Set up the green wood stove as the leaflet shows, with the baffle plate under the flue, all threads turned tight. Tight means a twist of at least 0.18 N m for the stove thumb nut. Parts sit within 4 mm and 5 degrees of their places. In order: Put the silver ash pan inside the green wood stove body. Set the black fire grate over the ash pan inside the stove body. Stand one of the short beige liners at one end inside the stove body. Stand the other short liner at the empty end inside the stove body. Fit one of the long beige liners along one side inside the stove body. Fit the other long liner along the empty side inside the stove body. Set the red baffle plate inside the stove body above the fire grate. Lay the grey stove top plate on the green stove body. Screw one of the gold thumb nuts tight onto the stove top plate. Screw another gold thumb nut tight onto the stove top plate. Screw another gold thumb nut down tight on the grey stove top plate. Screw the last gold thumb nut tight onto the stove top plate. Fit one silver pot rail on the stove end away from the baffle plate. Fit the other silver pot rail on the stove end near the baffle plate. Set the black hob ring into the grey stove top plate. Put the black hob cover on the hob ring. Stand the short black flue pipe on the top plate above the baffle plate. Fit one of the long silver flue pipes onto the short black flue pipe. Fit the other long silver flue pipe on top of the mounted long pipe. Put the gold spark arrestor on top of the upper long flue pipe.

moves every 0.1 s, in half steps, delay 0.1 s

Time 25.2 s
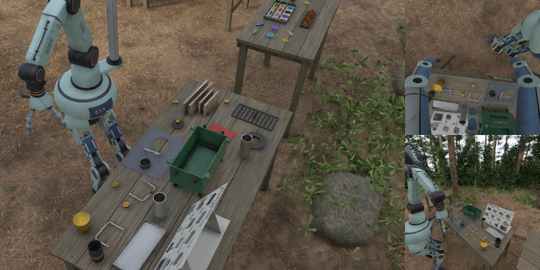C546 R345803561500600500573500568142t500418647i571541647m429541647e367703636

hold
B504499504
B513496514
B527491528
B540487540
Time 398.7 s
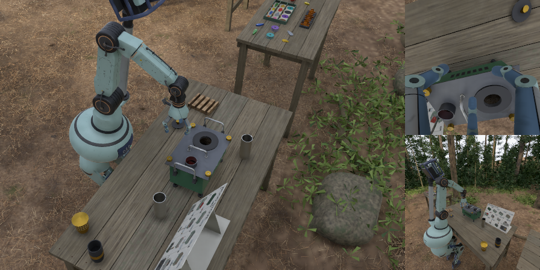C546 R484834588500600500593500538083t500444647i541524647m460523647e416729611

R410514574502462502500t500509500i490494500m510494500
R437516595502460502500t500511500i489494500m509495500
R469518610502460502500t500512500i495498500m504498500
R500524618502462500500t500512500i495498500m504498500
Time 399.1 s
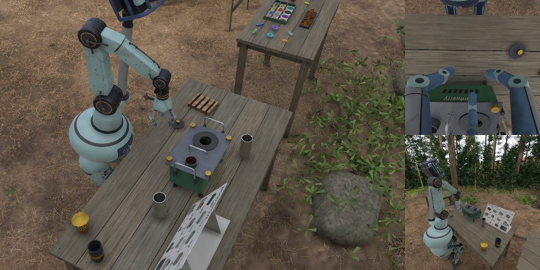C546 R467838608500600500576500565055t500458647i528516647m472516647e395728613

R523528616502466500500t500512500i498499500
R539532614502470500500t500507498i489493497m511493497
R548538612502470500500t500504500i499499500m501499500
R551548604502470500500t500509497i489494496m510494496
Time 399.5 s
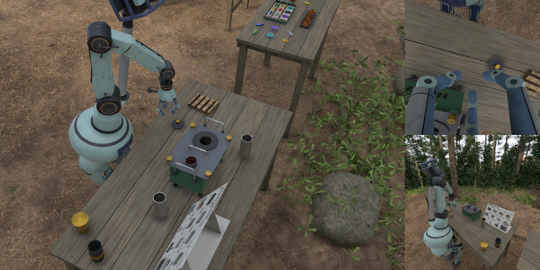C546 R472844629500600499561501579040t500469646i523513646m477513646e404728609

R550558598502472500500t500501501i504502501m496503501
R546576585502476498500
R537588565502482498500
R521580540
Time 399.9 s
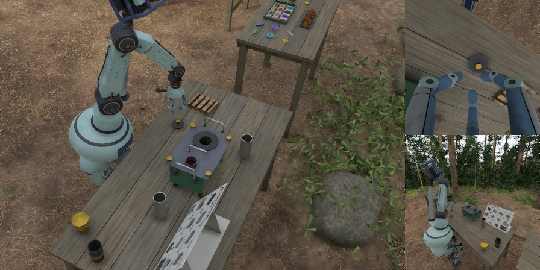C546 R482858648500600499545501589040t500471646i524514646m476514646e428732616

R509564518
R503538505502498498500
R502520502
R502508500
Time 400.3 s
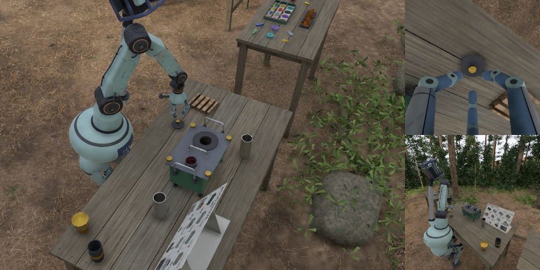C546 R484869652500600500542500591043t500470647i526515646m474515646e441737623

R500504500
hold
hold
R500516500
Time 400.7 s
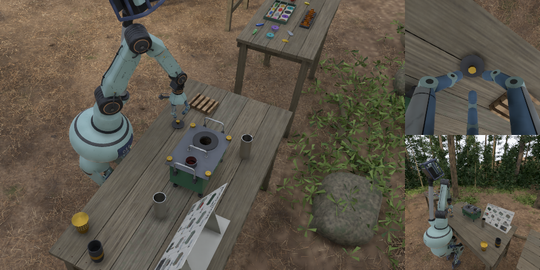C546 R484870652500600500542500591043t500470647i526515646m474515646e442737623

R500534498500502500500
R502546498
R500552500
R500546500
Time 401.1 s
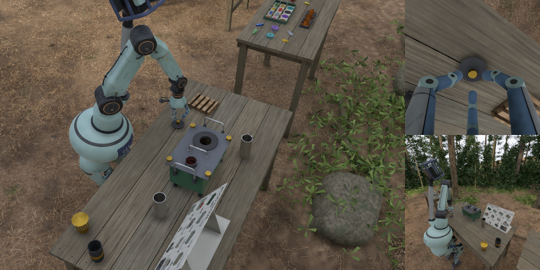C546 R484878652500600500543500590043t500470647i526515646m474515646e446740625

R500534500
R500522500
R500514500
R500506500
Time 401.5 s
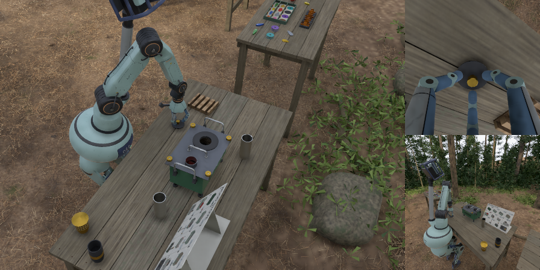C546 R484885652500600500543500590043t500470647i526515646m474515646e453744628

hold
hold
Rt500505500i496498500m503498500
hold
Rt500505500m503498500
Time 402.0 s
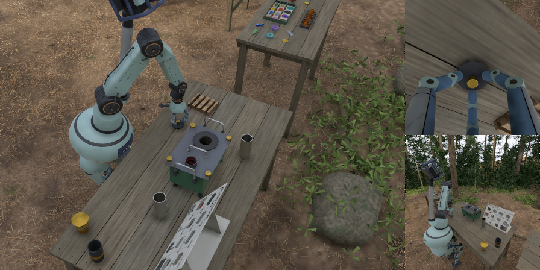C546 R484885652500600500543500590040t500473647i524514646m475515646e453745628

Rt500505500i496498500m503498500
Rt500505500i496498500m503498500
Rt500505500i496498500m503498500
Rt500505500i496498500m504498500
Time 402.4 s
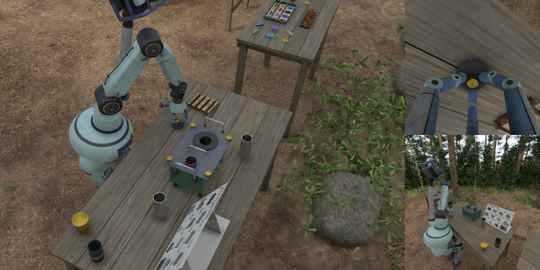C546 R484885652500600500543500590030t500479647i520512646m479512646e453744628

Rt500505500i496498500m504498500
Rt500505500i496498500m504498500
Rt500505500i496498500m504498500
Rt500500499i496497500m504498500
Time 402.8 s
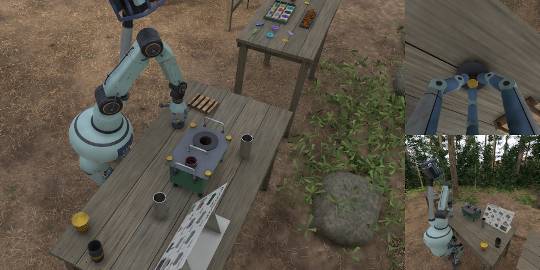C546 R484885652500600500543500590020t500484647i516509646m483510646e453744628

Rt500499499i496497500m499500500
Rt500505498i496498498m503497498
Rt500511496i490495494m510494495
Rt500512495i488493492m513493493
Ri489493493
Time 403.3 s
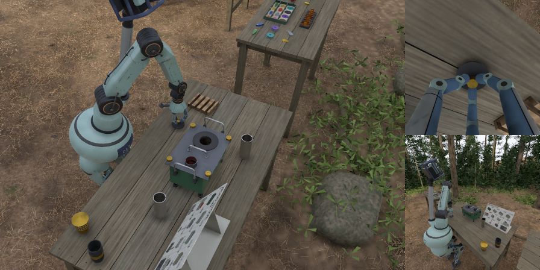C546 R484885652500600500543500590016t500486646i513508646m484509646e453744628

R500494500
R500484500
R502464498t500510495i488492493m513492493
R503440492t500511494i487492492m514491492
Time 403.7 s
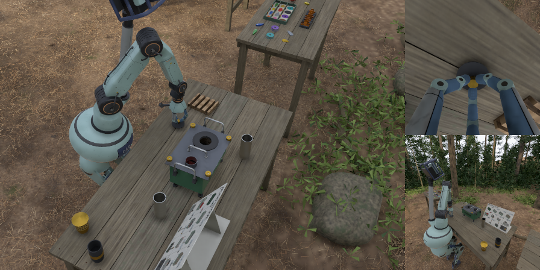C546 R484884652500600500543500590015t500486646i513508646m485510646e452744628

R509422481t500513494i485491491m516490491
R518414465t500514493i484491490m517490490
R524418453
R528420446
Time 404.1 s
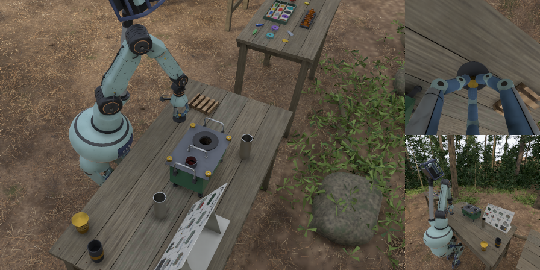C546 R487866647500600500543500590015t500487646i513508646m485510646e438735619

R527428450
R522442457
R516460468
R512474480
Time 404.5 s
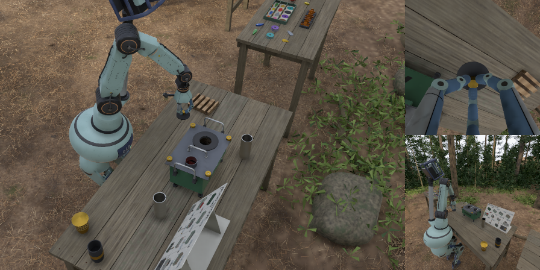C546 R491853637500600501543499590015t500487646i513508646m485510646e431733615

R506486491
R503494496
hold
hold
